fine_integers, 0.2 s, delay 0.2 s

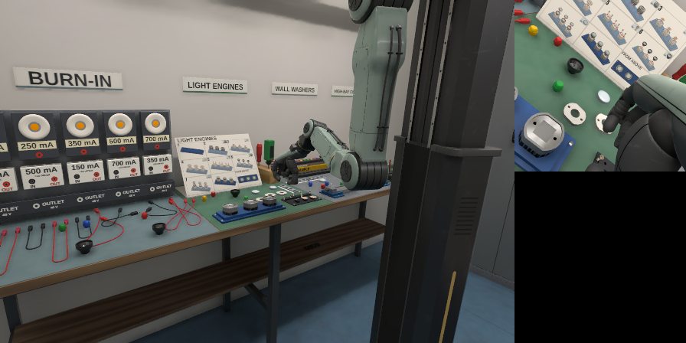R 217 -418 899, 2 -1 -100, 57 -82 2, 27, tips 22 24 130, 22 88 131, 8 53 90, -13 48 79. Base. Camera 400 723 1233, -6 -97 -24, -100 6 2
21710,-41797,89887,29810,9345,275,2710,2163,2439,12982,2184,8844,13116,753,5275,9007,-1345,4844,7916,0,0,0

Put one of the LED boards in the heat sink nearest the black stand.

13566,-46297,87606,29586,9687,119,1449,2185,3118,12888,2280,7717,13022,751,5275,8997,-1366,4896,7861,0,0,-3
